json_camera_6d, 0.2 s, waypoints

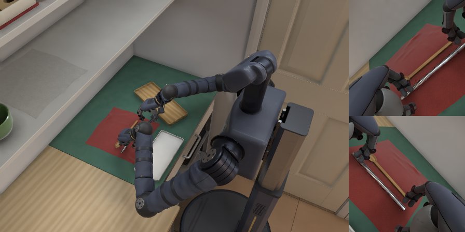R -130 15 1663, -2 68 74, -98 -16 12, 45, tips 15 17 124, 24 76 125, 6 77 125, -10 40 66, -21 38 60. L -209 135 1566, -2 67 75, 84 42 -35, 19, tips 15 -30 124, 24 -64 126, 6 -63 126, -9 -40 65, -22 -39 59. Base. Camera 2105, 2 -67 -74
{"right": {"position": [-0.130, 0.015, 1.663], "rotation": [-0.194, 0.719, -0.667, -0.981, -0.156, 0.117], "gripper": 0.045, "thumb": [0.015, 0.017, 0.124], "index": [0.024, 0.076, 0.125], "middle": [0.006, 0.077, 0.125], "ring": [-0.010, 0.040, 0.066], "little": [-0.021, 0.038, 0.060]}, "left": {"position": [-0.209, 0.135, 1.566], "rotation": [0.543, -0.619, 0.567, 0.840, 0.415, -0.351], "gripper": 0.019, "thumb": [0.015, -0.030, 0.124], "index": [0.024, -0.064, 0.126], "middle": [0.006, -0.063, 0.126], "ring": [-0.009, -0.040, 0.065], "little": [-0.022, -0.039, 0.059]}, "base": [0.000, 0.000, 0.000]}

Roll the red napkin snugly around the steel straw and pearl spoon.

{"right": {"position": [-0.132, 0.033, 1.658], "rotation": [-0.315, 0.697, -0.644, -0.949, -0.248, 0.195], "gripper": 0.044, "thumb": [0.015, 0.017, 0.124], "index": [0.024, 0.077, 0.125], "middle": [0.007, 0.077, 0.125], "ring": [-0.010, 0.040, 0.067], "little": [-0.021, 0.039, 0.060]}, "left": {"position": [-0.210, 0.149, 1.554], "rotation": [0.565, -0.608, 0.558, 0.825, 0.432, -0.364], "gripper": 0.019, "thumb": [0.015, -0.030, 0.125], "index": [0.024, -0.064, 0.126], "middle": [0.006, -0.064, 0.126], "ring": [-0.009, -0.040, 0.065], "little": [-0.021, -0.039, 0.059]}, "base": [0.000, 0.000, 0.000]}
